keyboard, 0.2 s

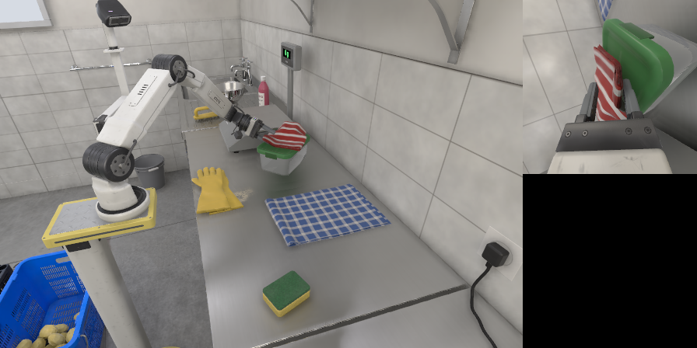R 14 468 1058, 85 43 -32, -43 90 7, 35. Camera 1501, -2 52 86, 100 4 0

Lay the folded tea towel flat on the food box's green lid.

> a1
